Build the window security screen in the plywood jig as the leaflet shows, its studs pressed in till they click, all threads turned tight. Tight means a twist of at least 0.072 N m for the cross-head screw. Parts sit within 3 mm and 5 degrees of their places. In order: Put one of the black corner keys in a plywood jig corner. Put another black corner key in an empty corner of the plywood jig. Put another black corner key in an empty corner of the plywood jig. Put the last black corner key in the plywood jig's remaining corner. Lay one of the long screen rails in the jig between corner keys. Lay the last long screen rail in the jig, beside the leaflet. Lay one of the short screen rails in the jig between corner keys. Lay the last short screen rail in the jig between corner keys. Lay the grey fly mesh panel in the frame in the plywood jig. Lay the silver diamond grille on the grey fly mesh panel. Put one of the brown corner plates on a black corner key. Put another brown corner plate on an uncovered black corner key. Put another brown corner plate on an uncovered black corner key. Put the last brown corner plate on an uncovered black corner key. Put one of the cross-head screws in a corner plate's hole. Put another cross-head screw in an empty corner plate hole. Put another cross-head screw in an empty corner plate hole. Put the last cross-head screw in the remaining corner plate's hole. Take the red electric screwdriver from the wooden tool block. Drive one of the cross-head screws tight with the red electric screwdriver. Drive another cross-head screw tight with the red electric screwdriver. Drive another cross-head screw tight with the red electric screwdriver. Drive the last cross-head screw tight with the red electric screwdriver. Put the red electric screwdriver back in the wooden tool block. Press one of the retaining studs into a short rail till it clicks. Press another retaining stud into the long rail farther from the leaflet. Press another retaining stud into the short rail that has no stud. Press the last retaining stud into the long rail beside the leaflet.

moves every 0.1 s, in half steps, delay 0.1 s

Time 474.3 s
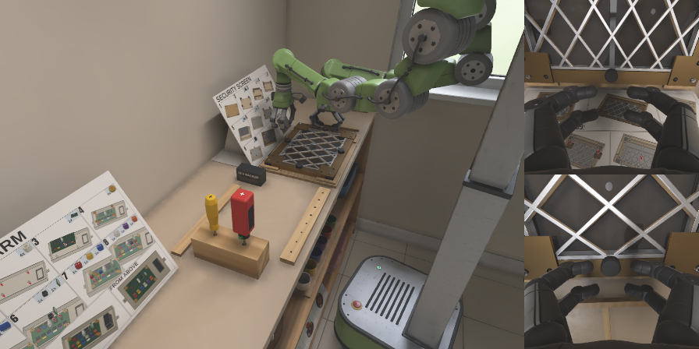C534 R568663574500600500410500544044t518469631i518530631m482526630r482474630e634596534 L519646549500600500456500410037t519527631i518474631m482474630r482526631e565591487

Rt500498500
Ri500498500
R503496499t500499500 L505492494t500505500i500495500m500494500r500506500
R503482499 L511476485t500509505i500489507m500489507r500511507
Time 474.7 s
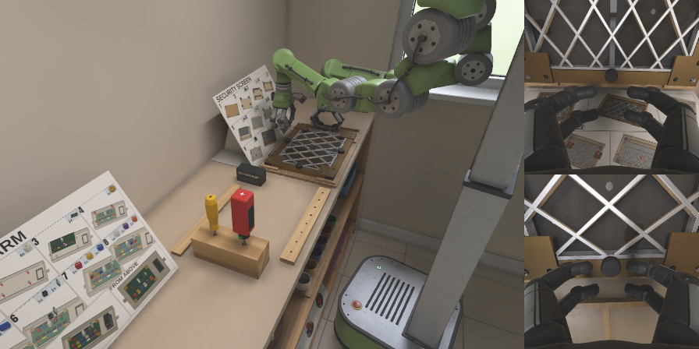C534 R568663574500600500410500544042t518468631i518526630m482526630r482474630e634596534 L519645548500600500456500410038t519528631i518473631m482473630r482527631e565591486

R503464499t500498502i500508503m500509503r500491503 L522466470t500512511i500487513m500486513r500516514
R503450497t500495508i500514511m500514511r500486511 L536466448t500511513i500492511m500492511r500511512
R510438492t500490514i500512513m500512513r500488513 L546472437t500506509i500493508m500493508r500506508
R523422484i500508510m500507510r500492510e512482492 L546478437
